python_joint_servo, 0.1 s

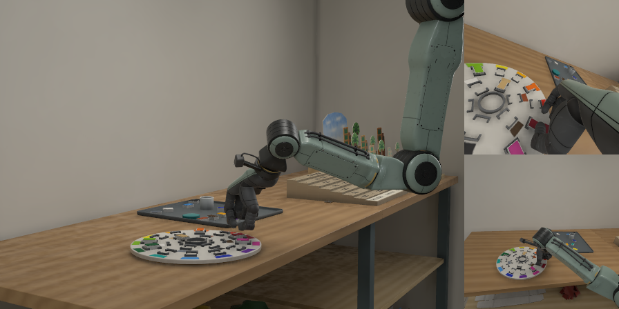R joints -51 2 109 -36 -95 74, 453 281 31, 7 11 -99, 88 -48 1, 11, tips 22 35 128, 23 78 131, 8 53 89, -13 48 79. Torso joints 681. Base. Camera -444 1566 364, 58 -81 -10, -82 -58 0
arm.servo_j([-0.891, 0.030, 1.904, -0.620, -1.656, 1.294])
arm.gripper.move(0.011)
arm.move_thumb(0.022, 0.035, 0.128)
arm.move_index(0.023, 0.078, 0.131)
arm.move_middle(0.008, 0.053, 0.089)
arm.move_ring(-0.013, 0.048, 0.079)
torso.move(0.681)
base.move(0.000, 0.000, 0.000)

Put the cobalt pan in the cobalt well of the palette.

arm.servo_j([-0.806, 0.040, 1.912, -0.608, -1.660, 1.252])
arm.gripper.move(0.012)
arm.move_thumb(0.022, 0.034, 0.128)
arm.move_index(0.023, 0.077, 0.131)
